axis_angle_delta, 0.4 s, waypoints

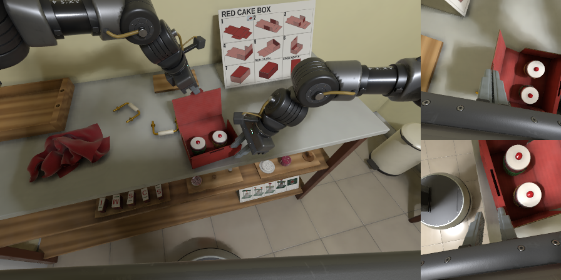R 455 -99 70, 3 45 -89, 96 23 15, 25. L 634 24 164, 28 -35 -89, -94 -31 -17, 1. Base. Camera 122 -3 588, 59 -2 -81, -4 -100 0

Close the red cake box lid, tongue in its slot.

right position: 0.0 0.0 -0.3; rotation: -0.49 0.86 0.18 0.5; gripper: 2.5
left position: 5.3 -0.7 -3.2; rotation: 0.26 -0.92 -0.29 19.5; gripper: 0.0
base: 0.0 0.0 0.0
